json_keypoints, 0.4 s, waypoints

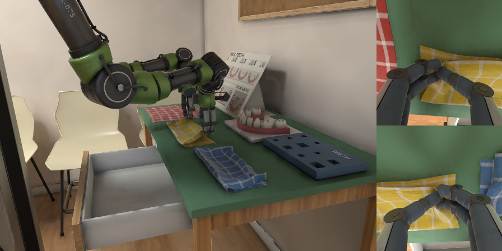R 534 53 820, 0 0 -100, 1 -100 0, 0, tips 0 -7 142, 12 5 144, -12 5 144. L 536 265 820, 0 0 -100, 1 -100 0, 0, tips 0 5 141, 12 -6 144, -12 -5 144. Base. Camera 208 -864 1147, 26 92 -30, 96 -28 -4
{"right": {"points": [533.8, 53.1, 939.8, 534.1, 63.3, 819.8, 534.3, 43.3, 819.8], "thumb": [0.0, -6.8, 141.6], "index": [11.5, 5.3, 144.0], "middle": [-11.5, 5.1, 143.9]}, "left": {"points": [535.3, 265.6, 940.2, 535.8, 255.4, 820.2, 535.7, 275.3, 820.1], "thumb": [0.0, 5.1, 140.8], "index": [11.5, -5.9, 144.0], "middle": [-11.5, -5.5, 144.1]}, "base": [0.0, 0.0, 0.000]}

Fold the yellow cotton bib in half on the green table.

{"right": {"points": [537.3, 52.7, 939.5, 537.6, 62.8, 819.5, 537.7, 42.8, 819.5], "thumb": [0.0, 6.0, 135.2], "index": [11.5, -5.5, 139.0], "middle": [-11.5, -4.8, 138.7]}, "left": {"points": [538.4, 265.9, 939.4, 538.7, 255.6, 819.4, 538.6, 275.6, 819.4], "thumb": [0.0, -6.6, 134.8], "index": [11.5, 4.0, 139.6], "middle": [-11.5, 5.0, 139.0]}, "base": [0.1, 0.0, 0.000]}
